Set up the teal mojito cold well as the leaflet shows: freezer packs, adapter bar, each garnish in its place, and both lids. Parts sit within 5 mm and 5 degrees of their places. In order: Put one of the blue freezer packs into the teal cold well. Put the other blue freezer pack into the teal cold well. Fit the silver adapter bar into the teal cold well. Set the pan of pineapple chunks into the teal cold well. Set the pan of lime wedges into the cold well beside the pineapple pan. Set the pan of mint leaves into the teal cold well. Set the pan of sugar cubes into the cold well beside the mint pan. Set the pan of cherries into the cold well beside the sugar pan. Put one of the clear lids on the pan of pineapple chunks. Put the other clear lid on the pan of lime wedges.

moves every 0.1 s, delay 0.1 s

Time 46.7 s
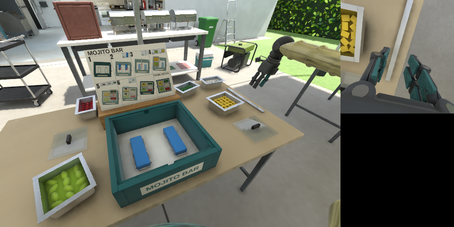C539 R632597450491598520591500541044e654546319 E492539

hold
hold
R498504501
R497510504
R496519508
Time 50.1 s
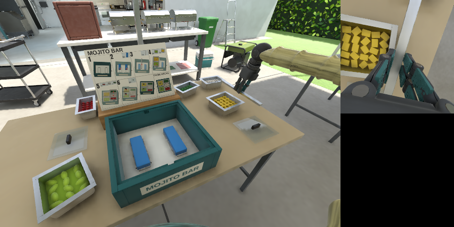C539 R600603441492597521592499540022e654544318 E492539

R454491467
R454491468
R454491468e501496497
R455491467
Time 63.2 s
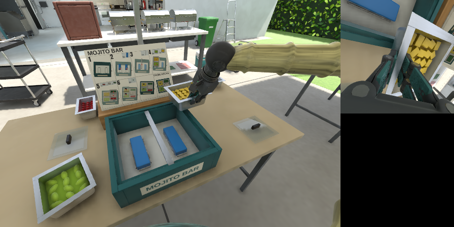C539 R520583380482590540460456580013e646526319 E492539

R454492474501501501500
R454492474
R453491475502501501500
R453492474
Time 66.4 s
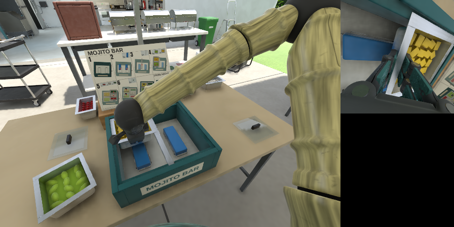C539 R463610346482588543464453581013e578506348 E492539

R499501500e495499500
R499501500e496499500
Re496499500
hold
hold
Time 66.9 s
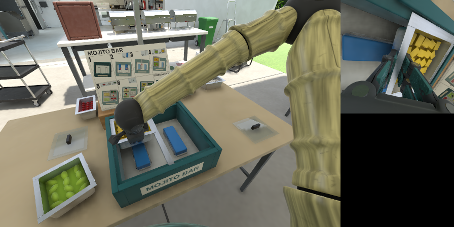C539 R462609346482588543464453581013e578506348 E492539

R499503500501500499517
hold
hold
hold
R501496498
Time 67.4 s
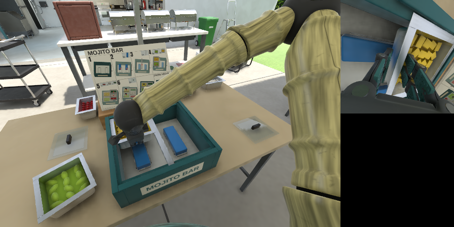C539 R462610346482588544464453580030e577506349 E492539

R502492496
R503483493
R504472489
R499466484500499500503
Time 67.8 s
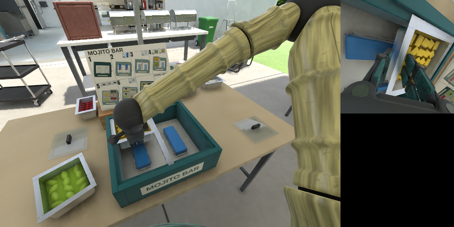C539 R463603343482588544464453580030e580502345 E492539

R489467478499497500500
R478476471499495500500
R471490464500494500500
R468500459500493500500
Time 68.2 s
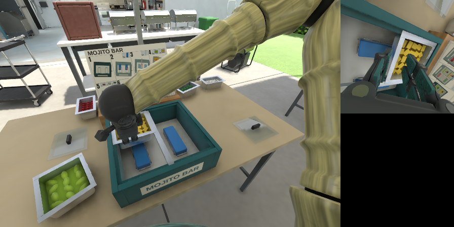C539 R457593333480588543460453578033e573494340 E492539

R467502457500493501500
R467501457499493501500e456494499
R467501457499492500500e455496498
R466502457499492500500
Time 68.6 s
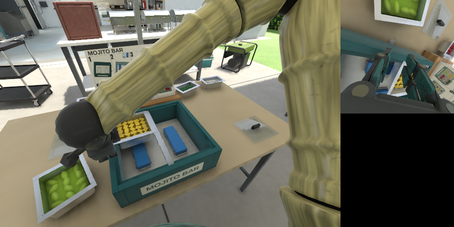C539 R442594312475588540450453573033e552490338 E492539

R466502457500492501500
R468505457500492501500
R469512459499493501500
R474521467499494501500
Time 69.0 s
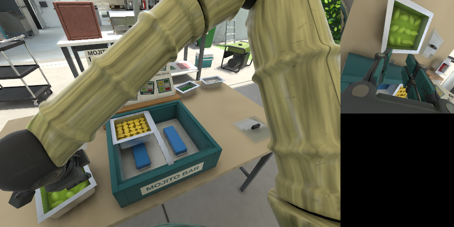C539 R428597293470588537443453567033e531488334 E492539

R484531481
R493532491499498500500
R498524497
R500512499
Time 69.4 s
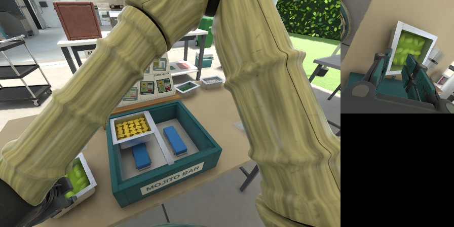C539 R424609287469589535440454565033e518492333 E492539

R501504500
hold
hold
hold
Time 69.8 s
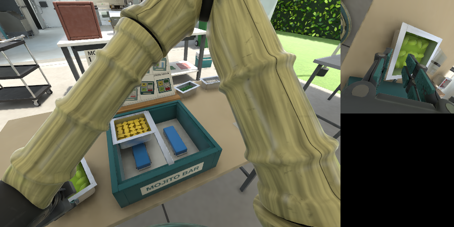C539 R424610287469589535440453565033e518493334 E492539

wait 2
R501501500
hold
R500500500
hold
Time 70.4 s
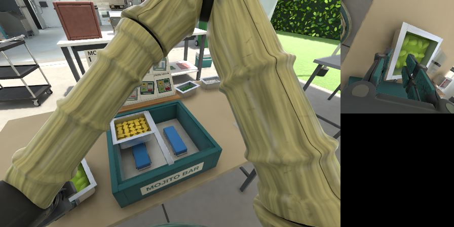C539 R424610287469589535440453565033e518493334 E492539

hold
R499504501
R498510502
R496517504
R494522507
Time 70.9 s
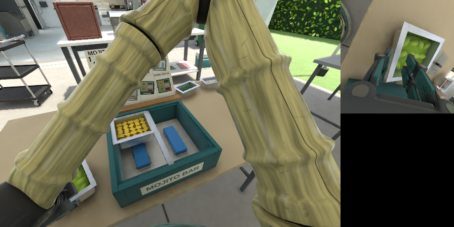C539 R423614288469589535440454566033e515495335 E492539

R493522507
R494519506
R496512505
R498508503
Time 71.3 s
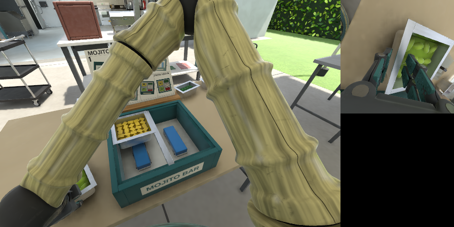C539 R420623292469589535440454566033e510500337 E492539

hold
hold
R500500500
R500500500500500500467
hold
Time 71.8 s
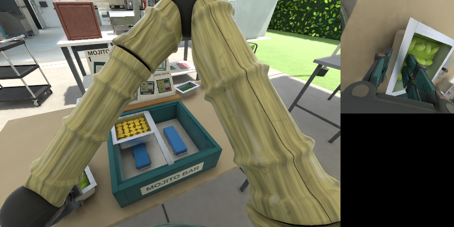C539 R420623292469589535440453565033e510500337 E492539

hold
hold
R500500500500500500500
hold
hold
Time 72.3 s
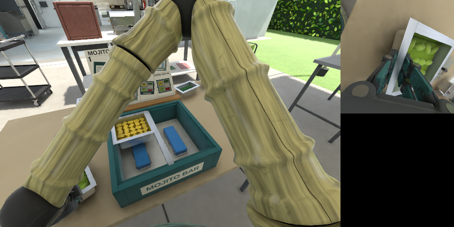C539 R420623292469588535441453565014e510500337 E492539

hold
R500498500
R500494500
R500487500
R500480500
R500470500
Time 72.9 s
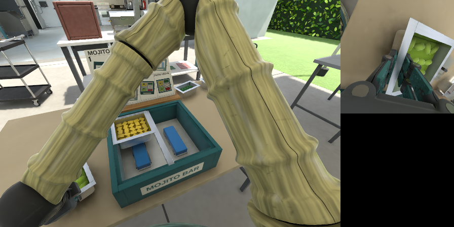C539 R420619291470589534440455566014e513498336 E492539

R501463500e521485496
R503460501501498501500e527486497
R506460504501496501500
R512460508502493502500
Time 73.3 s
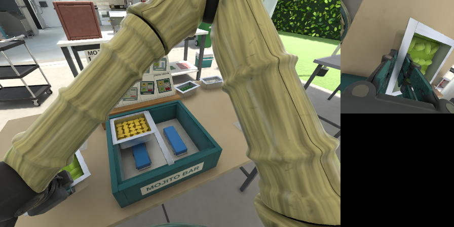C539 R422600293468589532437455563014e525492336 E492539

R519462510502491502500
R524469513501489501500
R526476515501487501500
R527483516501486501500
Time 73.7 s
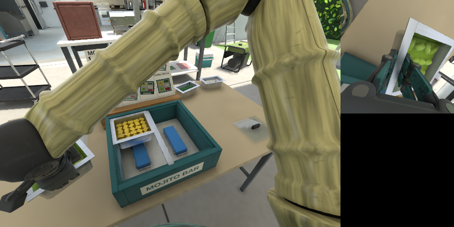C539 R431589298463589527428454552014e548492340 E492539

R527487516502487501500
R526489515502487501500
R525489514501488501500
R525489514501489501500
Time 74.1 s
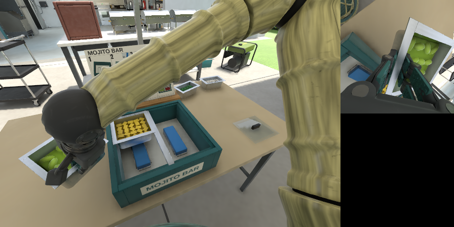C539 R443585304458589519419454536014e571499345 E492539

R524490514501489501500
R523490513501488501500
R522490513501489501500e541525504
R522490513501489501500e539525503
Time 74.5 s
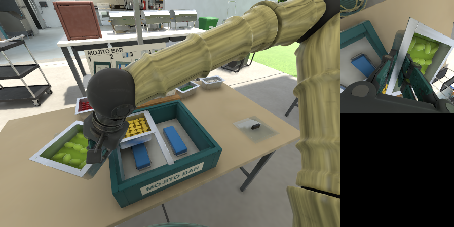C539 R454580311456589510413455519014e589509347 E492539

R522490513501489501500e538523500
R522490513501489502500e538523497
R522490513500490502500
R522490513500490501500
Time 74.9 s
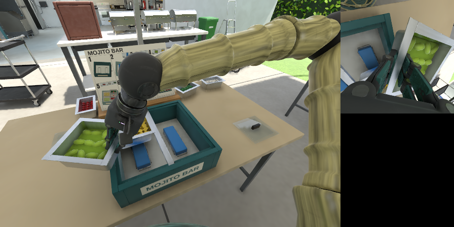C539 R463577316455589503411455505014e605520347 E492539

R522490513501489501500
R522490513501489502500
R523489514500489502500
R524490514500488501500
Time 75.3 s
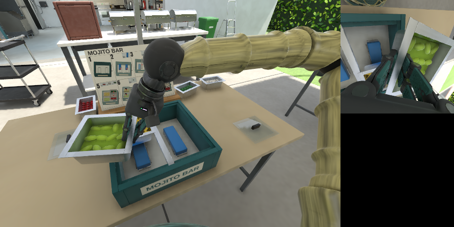C539 R474573323455589494412455487014e617529345 E492539

R523491514500488501500
R524494514500488501500
R525500515500488501500
R522514513500489502500
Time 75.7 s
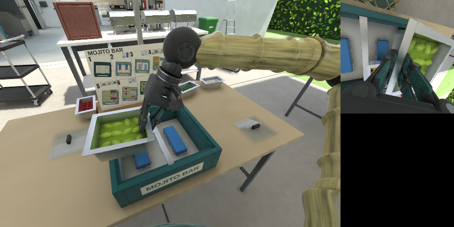C539 R484571329457590487415455471014e627538342 E492539

R518527510500491502500
R511533507500495501500
R504531503500498501500
R500524500
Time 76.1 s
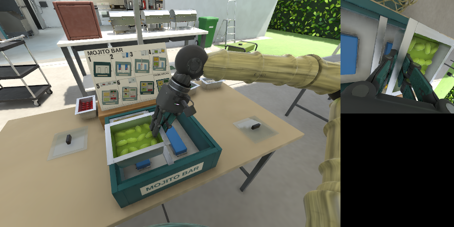C539 R489585332458589483418455464014e633548341 E492539

R500514499
R501505499
hold
hold
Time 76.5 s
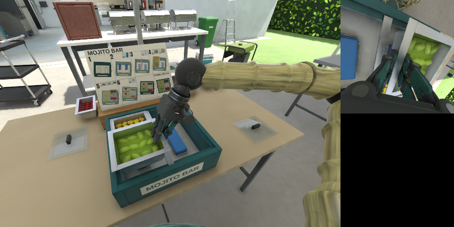C539 R489590332459589483418455463014e633550341 E492539

hold
R500504500499500502500
R500511500498500503500
R501518501498499502500
R501521501499499500500e499514503
